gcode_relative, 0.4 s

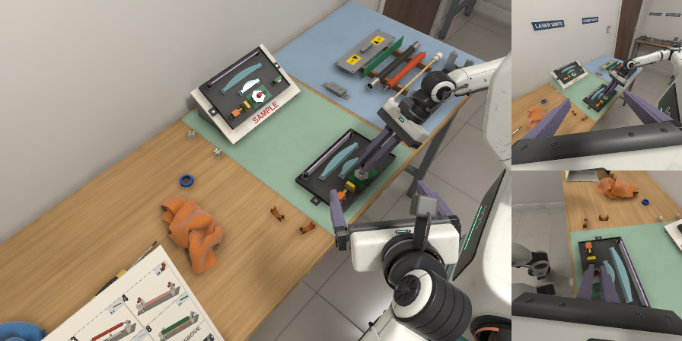R 401 -228 72, 32 54 -78, 87 -50 0, 14. L 306 75 391, 44 -75 -50, -82 -56 13, 128. Base. Camera 259 492 963, 34 -49 -80, -84 -54 -2

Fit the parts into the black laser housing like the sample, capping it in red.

T1 G91 G1 X-0.5 Y0.2 Z-3.3 A0.0 B0.0 C0.0 S7.7
